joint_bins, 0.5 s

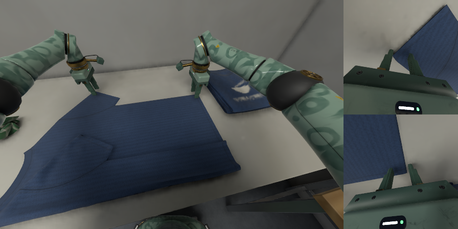R joints 103 12 -81 53 -136 115 -100, 674 -116 828, -1 1 -100, 98 21 0, 40. L joints 106 32 -87 37 -128 110 -109, 695 389 828, 0 0 -100, -98 -20 0, 40. Torso joints 167. Base. Head 0 50. Camera 226 0 1193, 64 0 -77, 0 -100 0

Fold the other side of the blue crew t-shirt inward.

122 127 128 125 128 121 130 92 122 127 130 123 130 120 128 94 128 128 128 128 128 128
